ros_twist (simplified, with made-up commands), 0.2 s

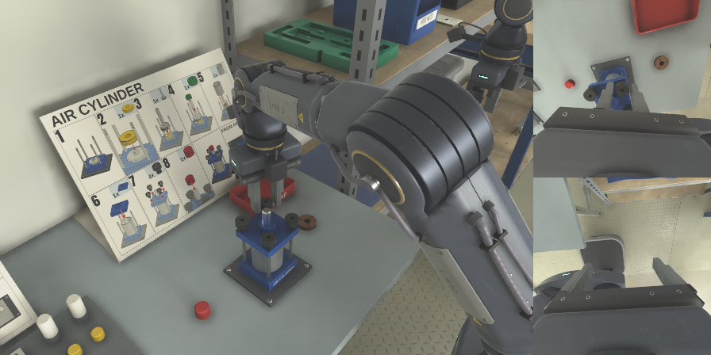R 329 -235 207, 0 0 -100, 0 -100 0, 110. L 530 164 137, 0 0 -100, -32 -95 0, 30. Base. Camera 141 588 650, 53 -58 -62, -74 -67 -1

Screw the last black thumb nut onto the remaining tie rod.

right_twist: {linear: {x: 0.000, y: 0.000, z: 0.000}, angular: {x: 0.00, y: 0.00, z: 0.00}}
right_gripper: {position: 0.110}
left_twist: {linear: {x: 0.000, y: 0.000, z: 0.000}, angular: {x: 0.01, y: 0.01, z: 2.25}}
left_gripper: {position: 0.030}
cmd_vel: {linear: {x: 0.000, y: 0.000}, angular: {z: 0.00}}
